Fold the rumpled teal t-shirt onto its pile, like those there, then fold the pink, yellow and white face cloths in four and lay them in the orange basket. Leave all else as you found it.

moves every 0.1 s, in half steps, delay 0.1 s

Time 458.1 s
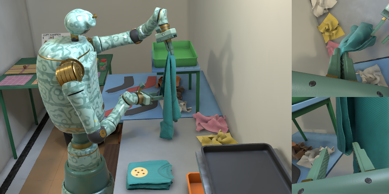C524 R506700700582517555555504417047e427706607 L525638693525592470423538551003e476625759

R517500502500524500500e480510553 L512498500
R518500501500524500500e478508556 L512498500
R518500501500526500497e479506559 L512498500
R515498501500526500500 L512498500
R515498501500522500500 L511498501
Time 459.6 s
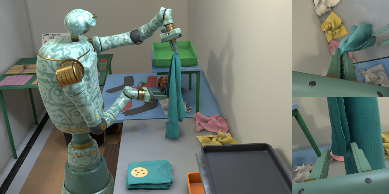C524 R514700701597517518518504402041e425707630 L531638693525592469423538551003e477625755

hold
hold
hold
hold
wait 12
R501500498500502500489
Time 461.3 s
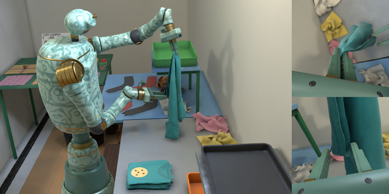C524 R514700701597517518518504402041e425707630 L531638693525592469423538551003e477625755

R504500497500502500479
R502500496
R502498496500500500490
R502500496
R502500496
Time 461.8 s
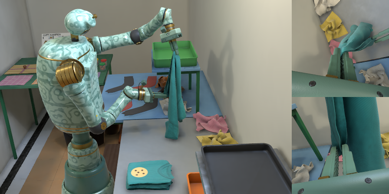C524 R515700700597517517517504402009e425707630 L531638693525592469423538551003e477625755

hold
hold
R500498500500500500495
R500498500500500500495
hold
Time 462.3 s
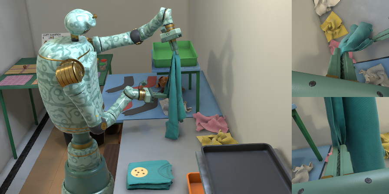C524 R515700700597517517517504402003e425707630 L531638693525592469423538551003e477625755

R498500499
hold
hold
hold
hold
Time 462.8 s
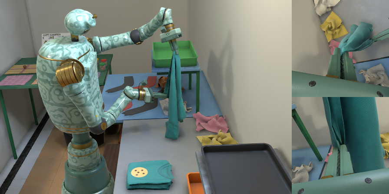C524 R515700700597517517517504402003e425707630 L531638693525592469423538551003e477625755

hold
hold
hold
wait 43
Re519496485
R499498502e552488467
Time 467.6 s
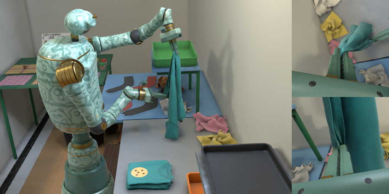C524 R515700700597517517517504402003e425707630 L531638693525592469423538551003e477625755

Re573476458
R503498499e578466458
Re578460465
R500498500e575454470
Re573448478
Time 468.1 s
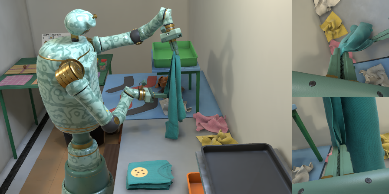C524 R515700700597517518517504402003e446698620 L531638693525592469423538551003e477625755

Re570442484
R489490496501494507500e553454479 L499500502504504497500
R469474494500486516500e526472464 L500500509508510493500
R454464493499480522500e511486458 L500502512510516490500
R451460494500478525500e507490463 L500502512512516491500
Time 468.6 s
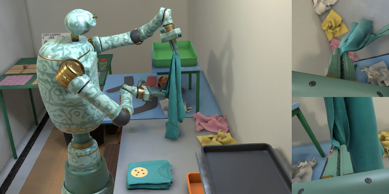C524 R511697699594524524523505403003e457688614 L531638694527592472427539557003e477625756

R452462496500478525500e506490469 L500504513512516491500
R455460498500478525500 L502504513512516491500
R457460499500478525500 L500506512512516491500
R456460501500478525500 L500506512512516491500
R456460501500478525500 L500506513512516491500
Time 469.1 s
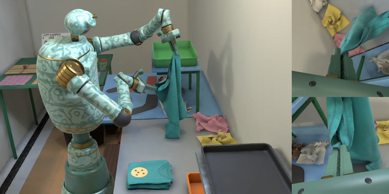C524 R499687697579545541540512409003e459685606 L532640697531592478440537571003e477627757

R460460503501478523500e517480493 L500504512512516491500
R461460504501478523500e521474495 L500504512512516491500
R461460504500478525500 L500506512512516491500
R464460503504484527500 L500506512512516491500
R466460504508494532500 L500506512514516492500
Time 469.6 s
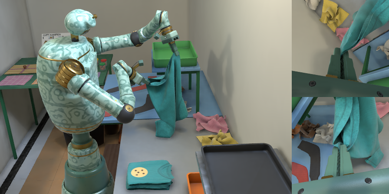C524 R488677698556562555553524419003e464678605 L532642701537591483457533584003e476630759

R468460508509502534500 L499506511515516493500
R469460511509504534500 L499508511515516493500
R469460511509506534500 L500508512515516493500
R470460513509506534500 L499508511515516494500
R471460516509504534500 L499508511515518494500
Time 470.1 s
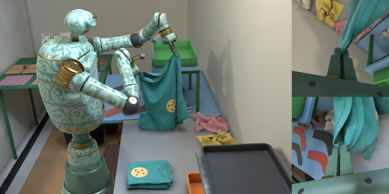C524 R480667700537572558539545420003e471669610 L532644704541591490472523593003e476632760

R473460517509504534500 L500508512515518493500
R473460520509504534500 L500508512515516493500
R474460522509504534500 L499510511515516493500
R476460523509504534500e511474522 L499510511515516494500
R478460524509504534500e507480524 L500510509515516494500
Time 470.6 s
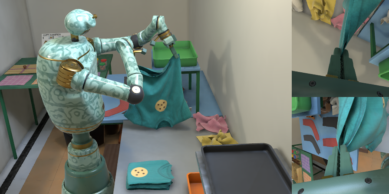C524 R474657705519576562520559422003e475660614 L532646707545589496487512598003e476634761

R478460527509504534500 L500510509515516493500
R480460528509504534500 L498510508515516493500
R487470520507504524500 L499508506512512495500
R492486510503502511500
R497496501
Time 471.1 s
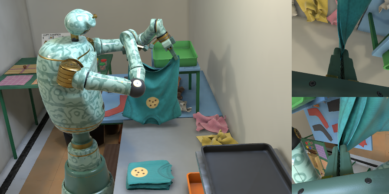C524 R470648711501575567500567425003e477654619 L532649709550587500500500600003e475637762

hold
hold
hold
R500500500502500501500
hold
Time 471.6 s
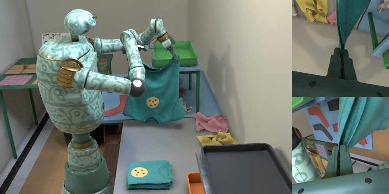C524 R469648711500575567500567425003e477653619 L533649709550587500500500600003e475638762

hold
hold
hold
hold
hold
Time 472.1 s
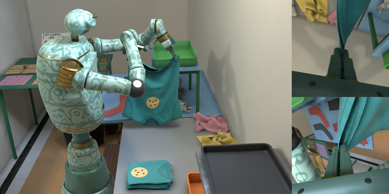C524 R470648711500574567500567426003e477654619 L533649709550587500500500600003e475638762

hold
hold
hold
hold
hold
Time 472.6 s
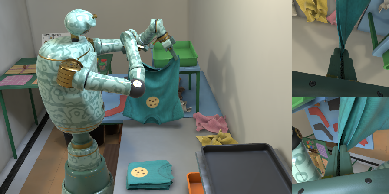C524 R470648711500574567500567426003e477654619 L533649709550587500500500600003e475638762

hold
hold
hold
hold
hold
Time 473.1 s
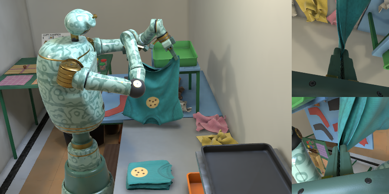C524 R470648711500574567500567426003e477654619 L533649709550587500500500600003e475638762

hold
hold
hold
hold
hold
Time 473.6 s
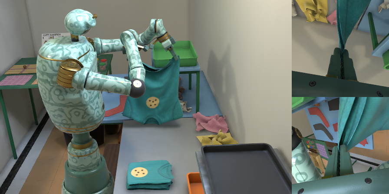C524 R470648711500574567500567426003e477654619 L533649709550587500500500600003e475638762

hold
hold
hold
hold
hold
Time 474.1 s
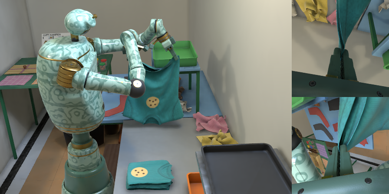C524 R470648711500574567500567426003e477654619 L533649709550587500500500600003e475638762

hold
hold
hold
hold
hold
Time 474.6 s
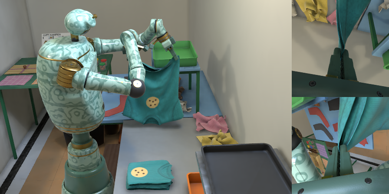C524 R470648711500574567500567426003e477654619 L533649709550587500500500600003e475638762

hold
hold
hold
hold
hold
hold
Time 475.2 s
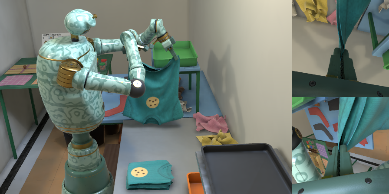C524 R470648711500574567500567426003e477654619 L533649709550587500500500600003e475638762

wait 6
R497498501 L499498502
R498498504 L498498504 B500499500
R498500508 L498498508 B500496500
R499500511 L498500512 B500494500
R500498513 L500500513 B500492500
R498498520 L499500518 B500490500
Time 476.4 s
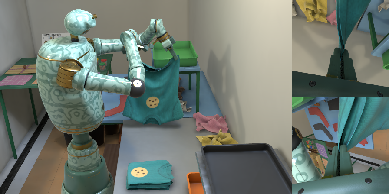C524 R469648711500574567500567426003e477654619 L532649709550587500500500600003e475638762

R498498524e497502526 L499498522 B500489500
R498500524 L497498526 B500488500
R499500527 L498498529e493512517 B500486500
R498498529 L498498529 B500485500
R500498530 L500500530500500500500 B500484500
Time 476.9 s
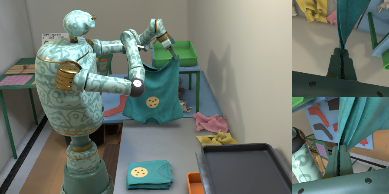C524 R469649711500574567500567426003e477654619 L532649709550587500500500600003e473639761

R499498531 L499498531 B500484500
R499500531 L499500531 B500484501
R497498530 L499498531 B500484501
R498498529e493500530 L499498531 B500484500
R499498527 L499498527 B500485500
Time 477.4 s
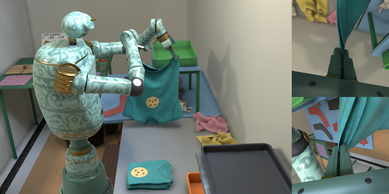C524 R469648711500574567500567426003e476652618 L532649710550587500500500600003e470641758

R499500527 L500500525 B500487500
R498500524 L498500524 B500488500
R497500521 L497500521 B500490500
R499500515 L499498515 B500492500
R500498513 L500498512 B500493500
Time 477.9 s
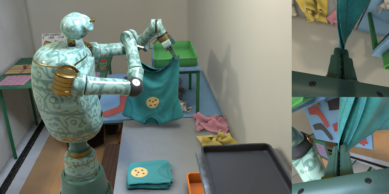C524 R469649711500574567500567426003e474652617 L532649709550587500500500600003e468642755

R500498509 L500498509 B500495500
hold
hold
L499500502
hold
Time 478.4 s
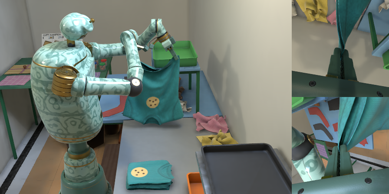C524 R469648711500574567500567426003e474651617 L532649709550587500500500600003e467642754

R498498499
L498498499
hold
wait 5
R498498499 L498496499
Re504500502 Le504500500
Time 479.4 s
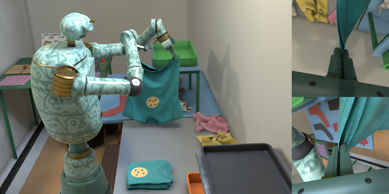C524 R469648711500574567500567426003e474651617 L532649709550587500500500600003e467642754

R498496499e507502504 Le506504501
Re510504508 Le508506502
Re510504508 L499496502e509504500
Re511506506 Le509506500
Re512506507 Le509506500
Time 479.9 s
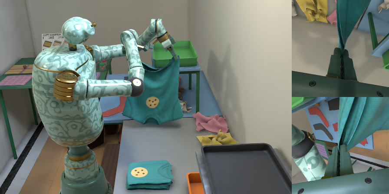C524 R469648711500574567500567426003e476652618 L532649709550587500500500600003e469643754

Re511506508 Le509506500
R498500499e510506508 Le509506500
Re509506505 L500498500e507504499
R497500501 L498500499e504506500
L498500499
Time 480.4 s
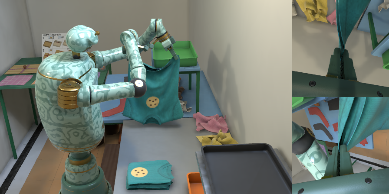C524 R469648711500574567500567426003e479654620 L532649709550587500500500600003e471645754

hold
hold
hold
hold
hold
hold
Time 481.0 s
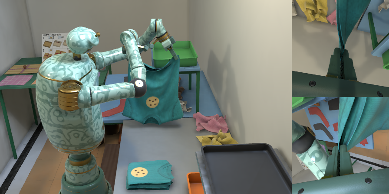C524 R469648711500574567500567426003e479654620 L532649709550587500500500600003e471645754

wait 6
R496498537e496474516 L505498537509498500500
R495496572e489448533 L512496575515496501500e480484528
R496496582e483442536 L513498585520494502500
R496496571e481446531 L511496572520494502500
R496496553e482456524 L508496552520494502500e490486510
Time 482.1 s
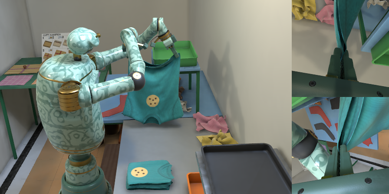C524 R469648723500575566500566425003e477646625 L535649721549587510497490599003e469643758

R498496538e486462517 L508496539521494500500e493480505
R499496527e489468508 L505498528521494500500e498480499
R499500515e496476500 L503500520520496502500e496476498
R498516499e506488485 L501514503516496504500e501484494
R500534484e516498470 L499534486513496505500e505498491
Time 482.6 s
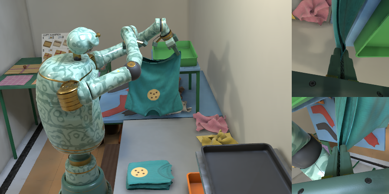C524 R468649733500575567500567425003e473635629 L537649732546584529493471595003e467638759

R500550470e523518462 L499552472511496506500
R500560463e526532457 L500560463508496507500
R500560459 L498558458504498505500
R499552456 L497552455503500504500
R498548449497500501500 L498548449500500504500
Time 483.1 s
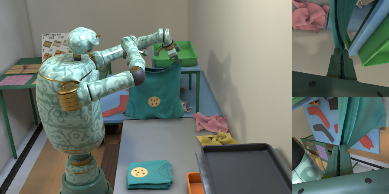C524 R469661725500574567500567426003e478641620 L537662724541584536492464593003e470640755

R500546445496500500500 L498546444
R500546441 L498544442498500504500
R499546440496500500500 L497544439500500504500
R499548440 L499546440
R500548441 L499548440499500502500
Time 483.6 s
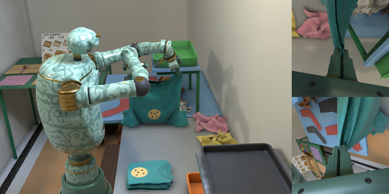C524 R468675709500576565500565424003e483650602 L536676708538585536493463593003e476645744

R499550443496500500500 L499548440495500502500
R498552442493500501500 L499552440491502500500
R499552440493500501500 L499552440490502497500
R500554441493498501500e497538448 L499554440489502496500
R500556441493500501500 L500554438489504496500
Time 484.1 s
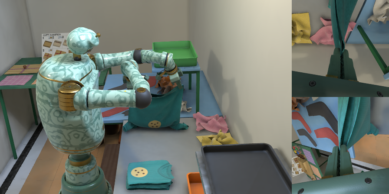C524 R468689693500578562500562422002e484658587 L536690692538587531494469595003e480654735

R500558441493500501500 L500556438489504499500
R499556440 L499554440489504499500
R498552444496500500500 L498552444490504497500e501544469
R499534465496500500500 L499532465e499530481
R500512488 L498510487e498512495
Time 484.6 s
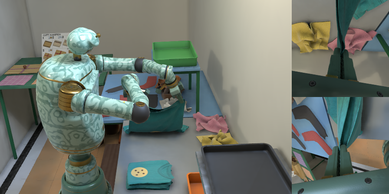C524 R468703679500581559500559419002e481666575 L536703677540589522496478597003e481663728

L497498501498500499500e499504502
hold
hold
hold
hold
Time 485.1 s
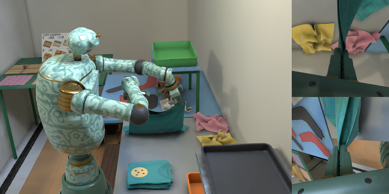C524 R468704677500581558500558419002e481666574 L536704676540589521496479598003e481664727

hold
hold
hold
R498500499
hold
